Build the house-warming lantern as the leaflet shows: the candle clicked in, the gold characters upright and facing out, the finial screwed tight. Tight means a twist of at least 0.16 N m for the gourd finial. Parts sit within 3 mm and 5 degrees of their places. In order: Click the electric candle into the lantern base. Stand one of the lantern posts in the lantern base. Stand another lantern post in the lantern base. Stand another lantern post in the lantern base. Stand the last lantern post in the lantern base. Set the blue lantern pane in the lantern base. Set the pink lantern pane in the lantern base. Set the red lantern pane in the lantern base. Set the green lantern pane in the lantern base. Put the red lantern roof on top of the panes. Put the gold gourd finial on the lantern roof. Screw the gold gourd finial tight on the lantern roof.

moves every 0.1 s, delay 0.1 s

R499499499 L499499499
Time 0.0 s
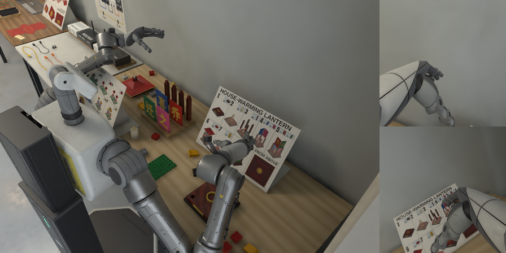C542 R541688447494543590599489512103t509490633i525612635m507613635r489613631e506743354 L460653574591521463458526413104t509510633i525388635m507387635r489387631e338710575

R499498499 L499498499
R499495500e501496501 L499495500e501496500
R499491500e500492501 L499491500e500492500
R499487500e499488500 L498487499e500488500
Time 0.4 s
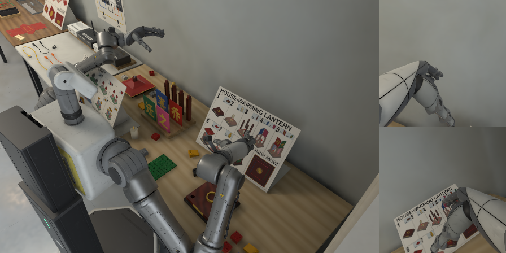C542 R541687448494543590599489512103t509490633i525612635m507613635r489613631e506741354 L461651574590521463458526413104t509510633i525388635m507387635r489387631e338708575

R498483499e500484500 L498484499e500485500
R499479499e501480500 L499479499e501481500
R499476499e502477500 L499476500e501477501
R499473500e505474500 L499473500e501475501
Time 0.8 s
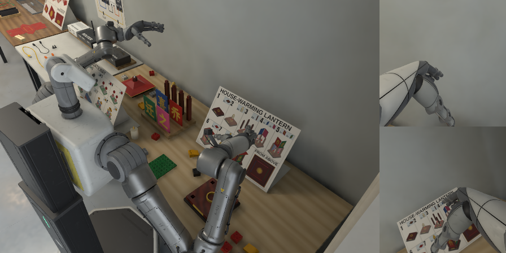C542 R541680447494543590599489512103t509490633i525612635m507613635r489613631e506736354 L460644574590521463458526413104t509510633i525388635m507387635r489387631e338703575

R499473500e504475500 L499474500e501476501
R499475499e502476501 L499475499e501477501
R499477499e500478501 L498477499e501479500
R499476499e501477500 L498476499e501478500
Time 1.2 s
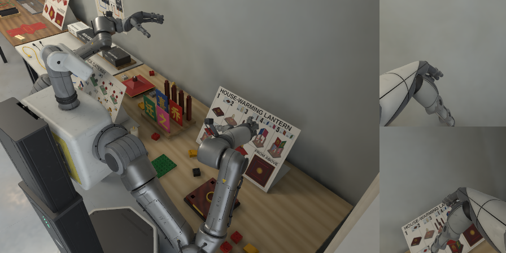C542 R541668447494543590599489512103t509490633i525612635m507613635r489613631e507723354 L460633574590521463458526413104t509510633i525388635m507387635r489387631e339690575

R499478500e500479500 L499478499e500479500
R498478500e500479501 L499478500e500478500
R498477500e500478501 L499477500e500479500
R499476499e501477500 L498476499e501478500
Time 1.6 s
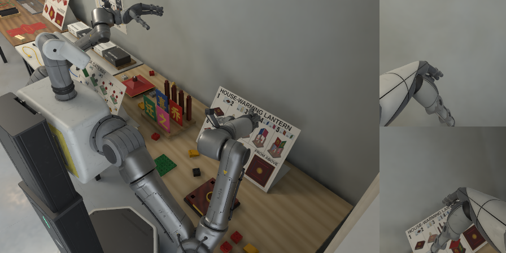C542 R541660448494543590599489512103t509490633i525612635m507613635r489613631e507716354 L460625574590521463458526413104t509510633i525388635m507387635r489387631e338683575

R499478499e500478500 L498478499e501479500
R499479499e500480501 L499479499e500480500
R499477500e501478501 L499477500e501478500
R499476500e502477501 L499476500e501477500
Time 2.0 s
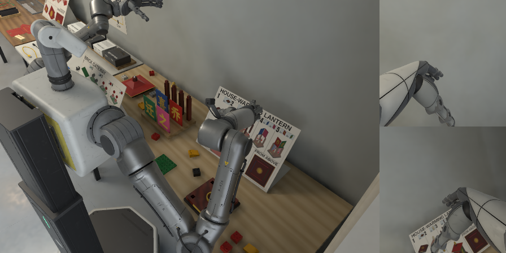C542 R541651447494543590599489512103t509490633i525612635m507613635r489613631e507707354 L460615574590521463458526413104t509510633i525388635m507387635r489387631e338674575

R498477499e500478500 L498477499e501479500
R498477499e500478500 L498478499e501479500
R499476499e501477501 L499477499e501478500
R499476500e501477501 L499477500e501477500
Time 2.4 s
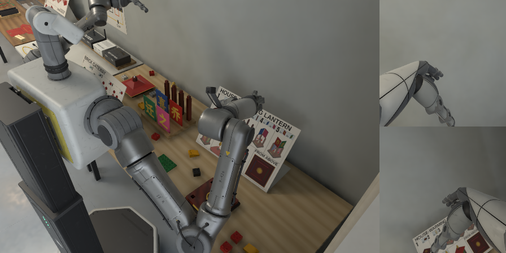C542 R541640447494543590599489512103t509490633i525612635m507613635r489613631e507695354 L460605574590521463458526413104t509510633i525388635m507387635r489387631e339662575

R499477500e500478501 L499476500e500477500
R499478499e499479500 L498477499e500478500
R498477499e501478500 L498477499e501478500
R498477499e501478500 L498478499e501479500
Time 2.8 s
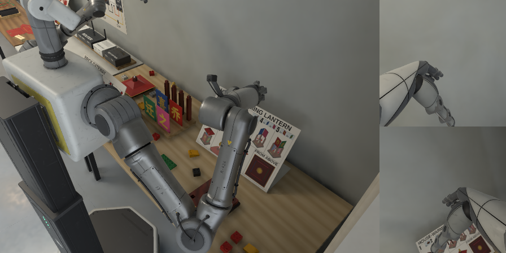C542 R541632447494543590599489512103t509490633i525612635m507613635r489613631e507688354 L460596574590521463458526413104t509510633i525388635m507387635r489387631e338655575

R499477499e501478501 L499478499e501479500
R499478499e500479501 L499478499e501479500
R499478500e500479501 L499478500e501479500
R499477500e501478501 L498477500e501478500
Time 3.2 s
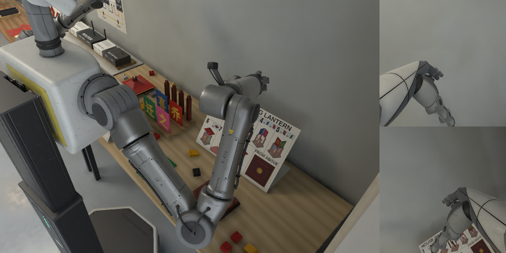C542 R541621447494543590599489512103t509490633i525612635m507613635r489613631e507676354 L461586574590521463458526413104t509510633i525388635m507387635r489387631e338643575

R498477499e500478501 L498477499e501479500
R498480499e498480501 L498480499e500480499
R499484499e495484501 L499484499e499484498
R499488500e497489501 L499488499e500488499
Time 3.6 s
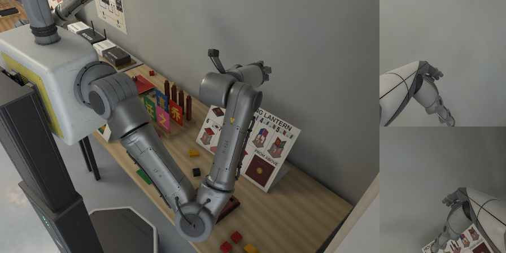C542 R541613447494543590599489512103t509490633i525612635m507613635r489613631e506668354 L460578574591521463458526413104t509510633i525388635m507387635r489387631e338635575

R498492500e500493501 L499493499
L499497500
R499498499
hold
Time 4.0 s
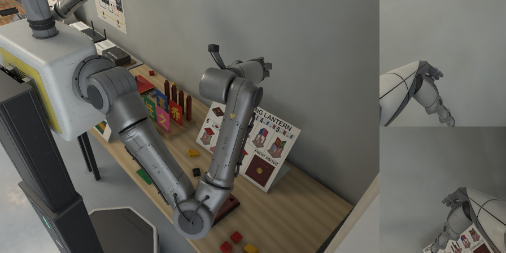C542 R541612448494543590599489512103t509490633i525612635m507613635r489613631e505666354 L461577574590521463458526413104t509510633i525388635m507387635r489387631e338633575

L498498499
hold
B499499498
B494493489
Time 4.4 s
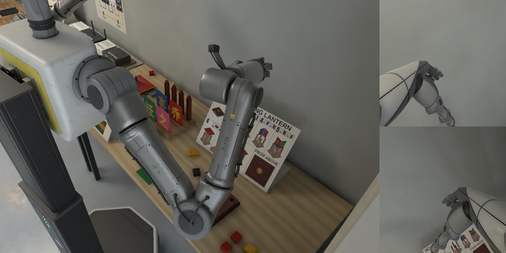C542 R541612447494543590599489512103t509490633i525612635m507613635r489613631e505666354 L461576574590521463458526413104t509510633i525388635m507387635r489387631e338633575

B485482474
B474471457
B466463443
B461458435
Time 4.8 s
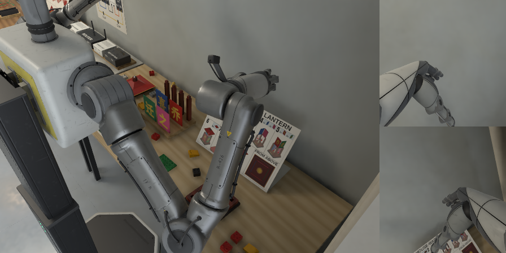C542 R543611424502544590599489503103t509490633i525612635m507613635r489613631e501666337 L474577558587520454450525417104t509510633i525388635m507387635r489387631e350633570

B461457434
B463460438
B469467448
B478476462
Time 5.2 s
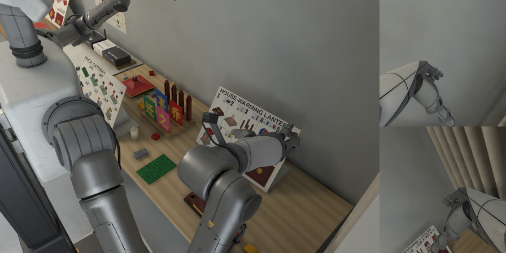C542 R542612370519543588598489484103t509490633i525612635m507613635r489613631e484666296 L500576513577521439436526428104t509510633i525388635m507387635r489387631e379633552

B489487480
hold
hold
hold
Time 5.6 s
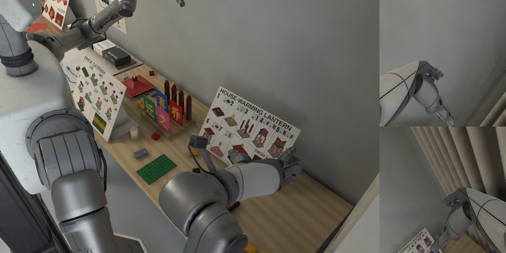C542 R540611358523543587597489479103t509490633i525612635m507613635r489613631e476666281 L504577504574521436432526431104t509510633i525388635m507387635r489387631e388633544

hold
hold
hold
hold
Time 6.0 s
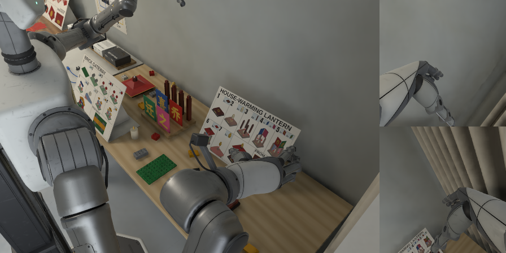C542 R540612357523543587597489479103t509490633i525612635m507613635r489613631e476666281 L504576503574521436432526431104t509510633i525388635m507387635r489387631e389633544

hold
hold
hold
L498500499
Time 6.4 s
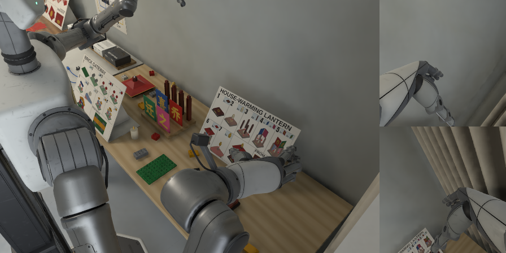C542 R540612358523543587597489479103t509490633i525612635m507613635r489613631e476666281 L504577504574521436432526431104t509510633i525388635m507387635r489387631e389633544

L500506502502499502500
L504521510507497505500e491494502
L508540522513494510500e481486505
L507561536519491515500e472479506
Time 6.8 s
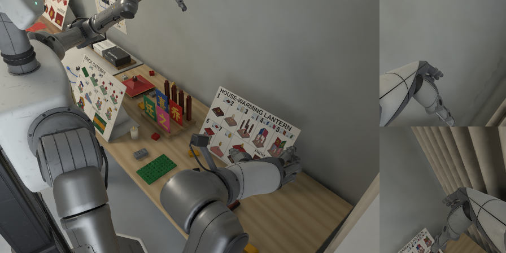C542 R540612358523543587597489479103t509490633i525612635m507613635r489613631e476666281 L507586508574532441433528431104t509510633i525388635m507387635r489387631e385630545

L500580551525489521500e463473506
L486595566529488526500e457466504
L466604580532488531500e454460501
L442606591533490535500e453456497
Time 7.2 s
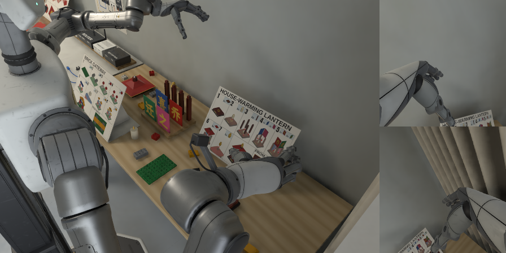C542 R540612358523543587597489479103t509490633i525612635m507613635r489613631e476666281 L501627536562575475434532432104t509510633i525388635m507387635r489387631e367617546

L416602598533491538500e452454492
L394588597531492540500e455453488
L378570590527493540500e462455485
L373551578522494538500e466459483
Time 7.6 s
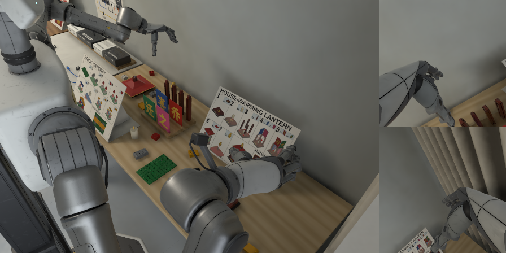C542 R540611358523543587597489479103t509490633i525612635m507613635r489613631e476666281 L458666578512597519426521436104t509510633i525388635m507387635r489387631e347598541

L379532561518495534500e473465483
L395518545514496529500e478470484
L421508529509497522500
L453502515504498514500
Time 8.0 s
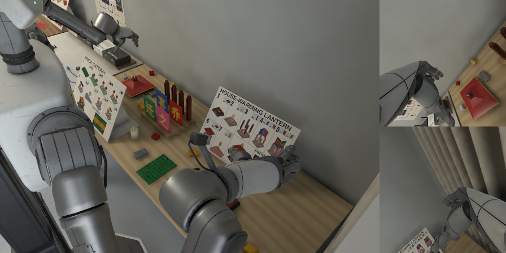C542 R539611358523543587597489479103t509490633i525612635m507613635r489613631e476666281 L411675600471588538424503435104t509510633i525388635m507387635r489387631e337584534

L481500505
L497498500501500502500
hold
hold
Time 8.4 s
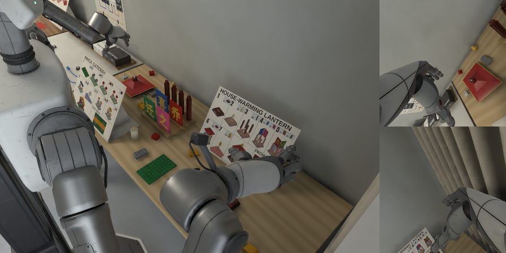C542 R540611358523543587597489479103t509490633i525612635m507613635r489613631e476666281 L406675602466585539424499435104t509510633i525388635m506387635r489387631e336583534

hold
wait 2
L500498498
hold
hold
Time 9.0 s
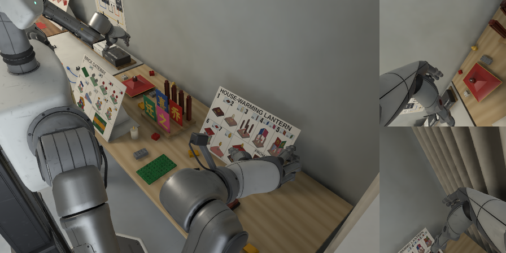C542 R540611358523543587597489479103t509490633i525612635m507613635r489613631e476666281 L406675602466585539424500435104t509510633i525388635m506387635r489387631e336583534

hold
Lm500501500
Li498500500m499513501r500507501
Li495500500m498546486r499535497
Li493500500m499558464r499565471
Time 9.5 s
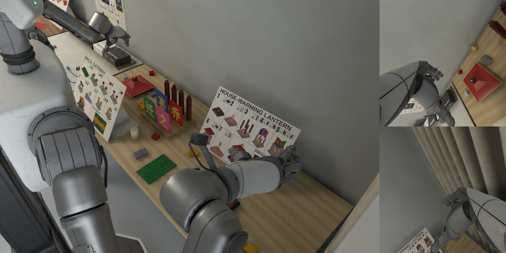C542 R540611358523543587597489479103t509490633i525612635m507613635r489613631e476666281 L406675601466585539424500435103t509510633i524388635m506395636r489391632e336583534

Li494500500m501548451r500559448
Li496500500m502522462r500533446
Lm501506482r501508471
Lm501502492r501501491
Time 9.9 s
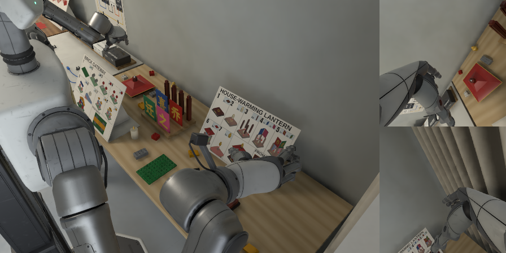C542 R540611358523543587597489479103t509490633i525612635m507613635r489613631e476666281 L406675601466585539424500435073t509510633i517388634m507453585r488457576e336583534

Lm500500495r501500495
hold
R499500499501500501500
R499501499503501503500
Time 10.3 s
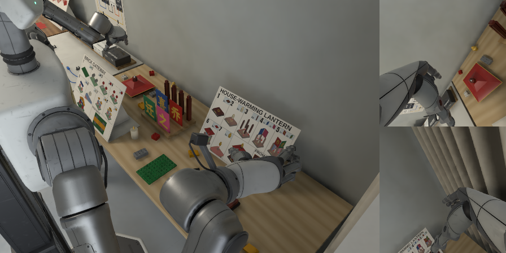C542 R540611358523543587597489479103t509490633i525612635m507613635r489613631e476666281 L406675601466585539424500435073t509510633i516390635m507453581r489457572e336583534

R499502499506502506500e497499497
R499503499509503509500e495497495
R499504499511504512500e494497495
R499505499513505514500e493497495
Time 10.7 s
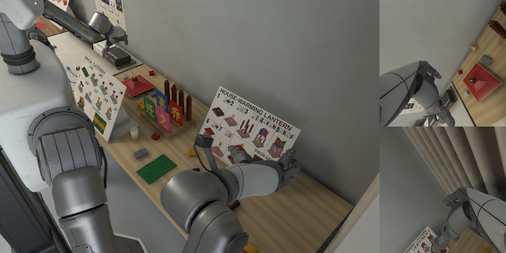C542 R539613359522535591597505475103t509490633i525612635m507613635r489613631e474666280 L406675601466585539424500435073t509510633i516390635m507453580r489457571e336583534

R499507499515506516500e490496493
R499508499517507519500e490496492
R499510498519509522500e490495492
R500511497520510524500e489495492
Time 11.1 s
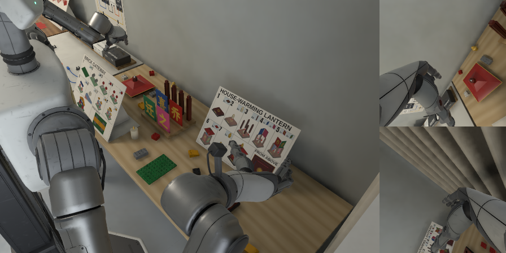C542 R539615359523521595590532471103t509490633i525612635m507613635r489613631e471665277 L406675601466585539424500435073t509510633i516390635m507453580r489457571e336583534

R500513496521512525500e487494491
R500515495523513527500e486493490
R499518494524515529500e486492489
R499520492524517531500e486491489
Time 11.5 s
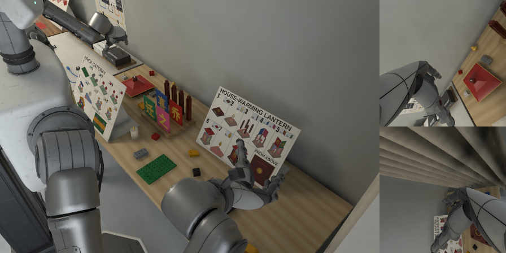C542 R540621357539499592560576475103t509490633i525612635m507613635r489613631e463662273 L406675601466585539424500435073t509510633i516390635m507453580r489457571e336583534

R498522491524518532500e485489489
R497524490524520533500e485489489
R496526489524521533500e485489489
R494528489524523534500e485488489
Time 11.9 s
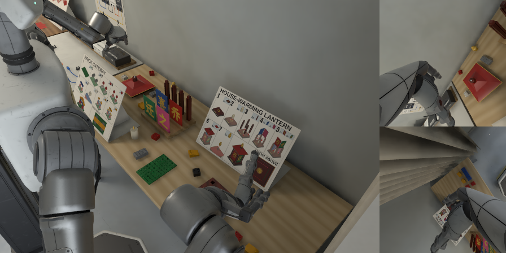C542 R541630353562493578519598493103t509490633i525612635m507613635r489613631e458659270 L406675601466585539424500435073t509510633i516390635m507453580r489457571e336583534

R492530488523524534500e485487490
R489530488522525534500e485487490
R487530488521525534500e486487490
R485529489520526533500e487487491
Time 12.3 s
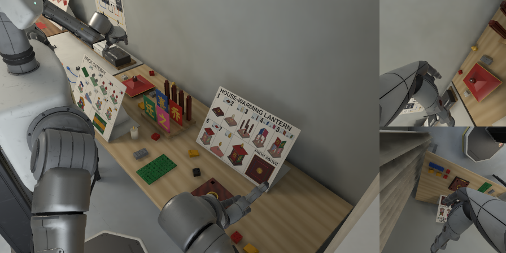C542 R538643348586509551474592529103t509490633i525612635m507613635r489613631e451655265 L406675601466585539424500435073t509510633i516390635m507453580r489457571e337583534

R483528489518526532500e488487491
R481527490517526531500e488487492
R480525491516525529500e488487493
R479523492514524527500e489488494
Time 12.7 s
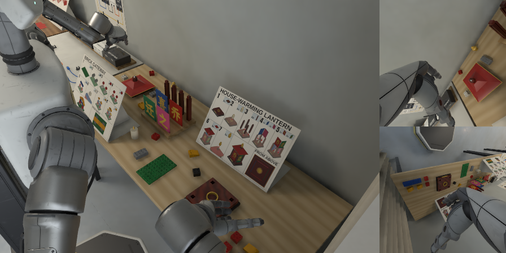C542 R530658342588544520456558568103t509490633i525612635m507613635r489613631e444649261 L406675601466585539424500435073t509510633i516390635m507453580r489457571e337583534

R479521493512523525500e490489494
R480518495511521523500e492489495
R481516496510520521500e493490496
R483513496508518519500e493491496
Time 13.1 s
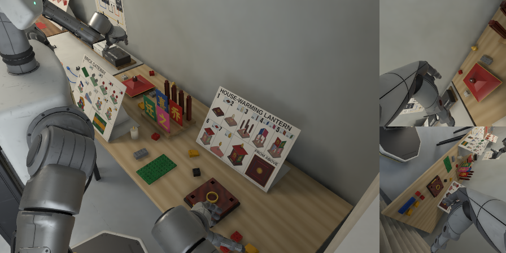C542 R522666340574567505464534587103t509490633i525612635m507613635r489613631e441645260 L406675601466585539424500435073t509510633i516390635m507453580r489457571e337583534

R485510496507515516500e493493497
R487508497506513514500e495494497
R489506498505511511500e496495498
R492504498503508508500e497496498
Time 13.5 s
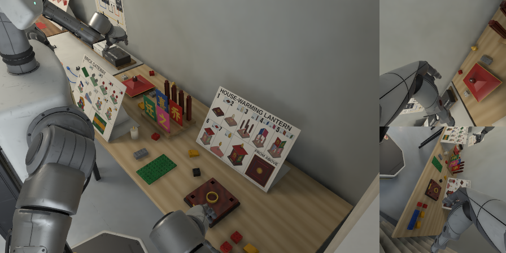C542 R515671338556583497479518596103t509490633i525612635m507613635r489613631e438642258 L406675601466585539424500435073t509510633i516390635m507453580r489457571e337583534

R494503498502505505500e498498500
hold
hold
hold
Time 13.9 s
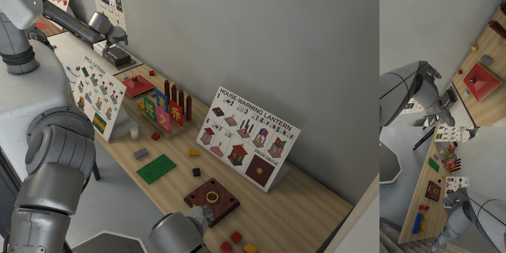C542 R514672338552585496483515597103t509490633i525612635m507613635r489613631e437641258 L406675601466585539424500435073t509510633i516390635m507453580r489457571e337583534

hold
hold
R499499498
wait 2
L501499498t500498501i500501500
L509499496t501494501i500504501
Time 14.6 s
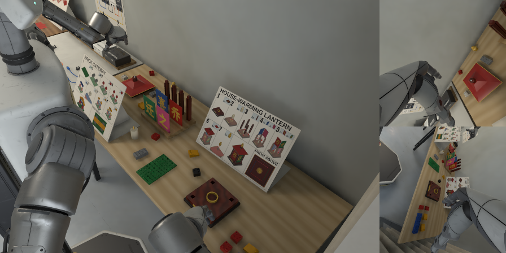C542 R513672338552585496483515597103t509490633i525612635m507613635r489613631e437641258 L406675601466585539424500435073t509510633i516390635m507453580r489457571e337583534

L519499494t502491501i500506501
L528500492t502490500i500506499
L535500491t501493500i499504499
L543500488i500503498
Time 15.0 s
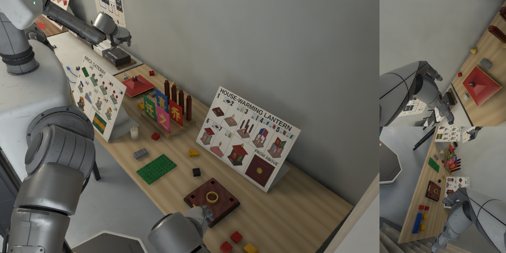C542 R513672338552585496483515597103t509490633i525612635m507613635r489613631e437641258 L413675600466586539424500435060t510502635i517399637m507453580r489457571e339587536

L548501486t501498498i500504499
L551502483500500500500t501494500i500507500
L552502480t502491500i500505500
L551503476t501495500i500505500e538525513
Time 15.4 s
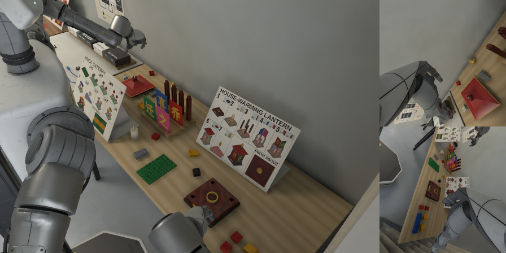C542 R514672338552585496483515597103t509490633i525612635m507613635r489613631e437641258 L436676593466586538424499435049t511495634i516406636m507453580r489457571e354602544

L550504473t501496500i500504500
L546506468t500501500i500499500
L540508462t500491500i500508500m500500499r500500499
L530511456500500499500t500499500i500501500m500501500r500499500
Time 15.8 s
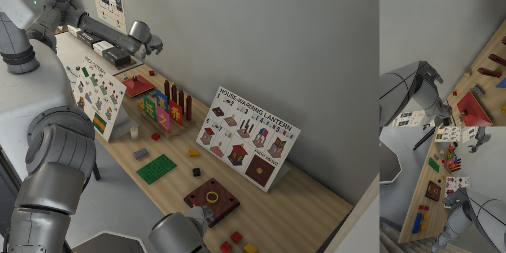C542 R514672338552585496483515597103t509490633i525612635m507613635r489613631e436641258 L454678583466586539424499435043t512490634i516410636m507453580r489457571e366609547

L519514450t500501500i500501500e526522500
L505517448t500501500i500498500r500500501e517519499
L494518448e510518498
L485520449e504520497
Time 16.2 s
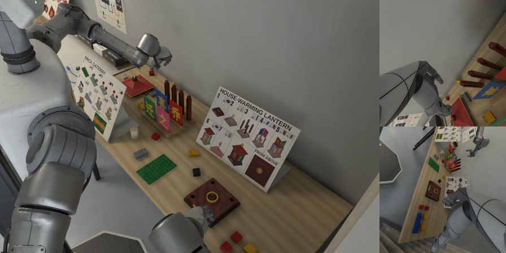C542 R514672338552585496483515597103t509490633i525612635m507613635r489613631e436641258 L463685561467586539424500435040t512488634i516411636m507453580r489456571e377620547

L479520451e500521496
L474523454e497520496
L471524456
L469526459
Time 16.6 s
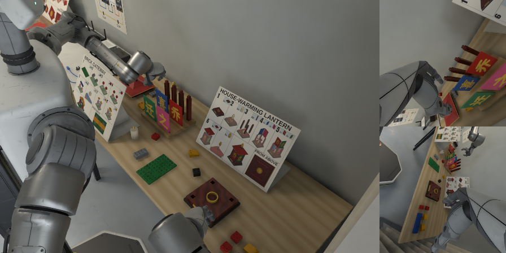C542 R514672337552585496483515597103t509490633i525612635m507613635r489613631e436641258 L455694541467586539424501435039t512487634i516411636m507453580r489457572e376629545

L468529461
L469532464
L471535466e493529490
L474537472e495527489
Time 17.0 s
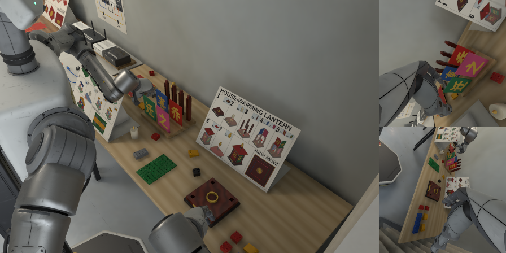C542 R514672337552585496483515597103t509490633i525612635m507613635r489613631e436641258 L442706524467586539424500435038t512487634i516411636m507453580r489457572e372641541

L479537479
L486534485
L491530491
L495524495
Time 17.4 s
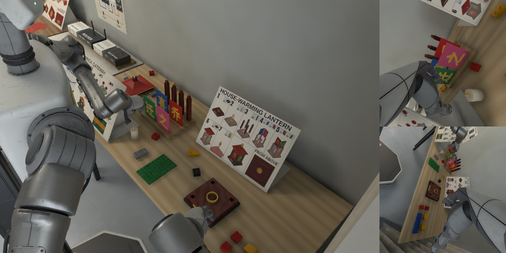C542 R514672337552585496483515597103t509490633i525612635m507613635r489613631e437641258 L435720517466586539424500435038t512487634i516411636m507453580r489457572e370649537

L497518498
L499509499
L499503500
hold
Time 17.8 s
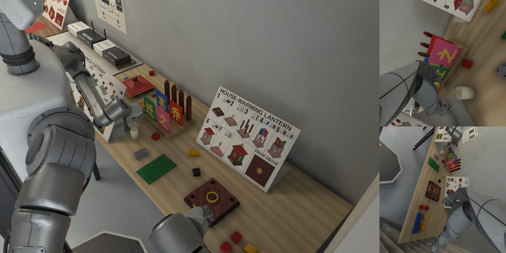C542 R514672338552585496483515597103t509490633i525612635m507613635r489613631e437641258 L434728515466586539424500435038t512487634i516411636m507453580r489457572e370654535

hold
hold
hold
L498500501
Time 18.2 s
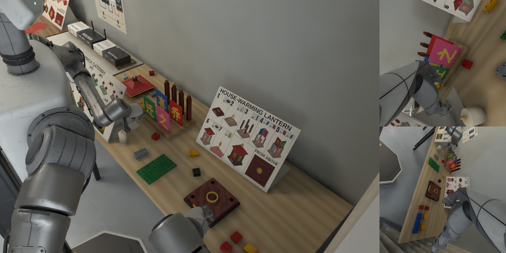C542 R514672337552585496483515597103t509490633i525612635m507613635r489613631e437641258 L434728515466586539424500435038t512487634i516411636m507453580r489457572e370654535

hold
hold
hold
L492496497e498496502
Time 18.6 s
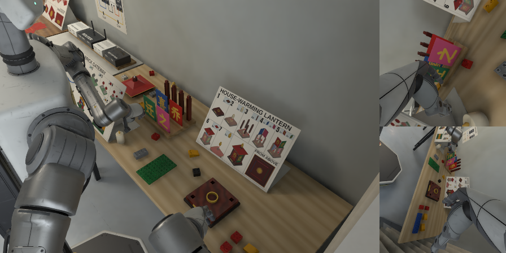C542 R514672337552585496483515597103t509490633i525612635m507613635r489613631e437641258 L434728516466586539424500435038t512487634i516411636m507453580r489457572e370654535

L484493493
L477494490
L472498488
L472501488
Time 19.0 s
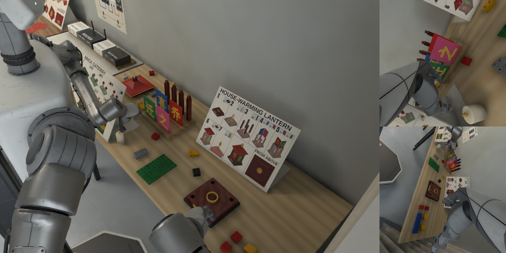C542 R514672338552585496483515597103t509490633i525612635m507613635r489613631e437641258 L428726513466586539424500435038t512487634i516411636m507453580r489457572e366653535

L475503489501500500500e487502496
L481505492e491502497
L487506495e494502497
L493504497
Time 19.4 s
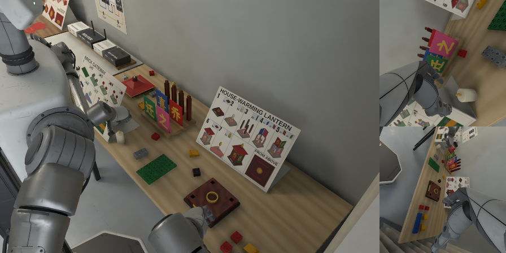C542 R513672337552585496483515597103t509490633i525612635m507613635r489613631e437641258 L418728509467586539424501435038t512487634i516411636m507453580r489457572e360654533

hold
hold
hold
L500512500
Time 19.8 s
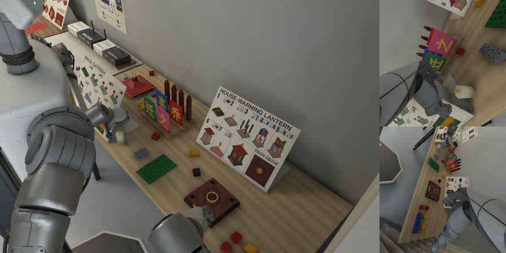C542 R514672337552585496483515597103t509490633i525612635m507613635r489613631e437641258 L417728508467586539424500435038t512487634i516411636m507453580r489457572e359654533

L500525500
L499532500499500500500e504512494
L499532500i500501500e505512494
L499524500t501496500i500504500e503509495
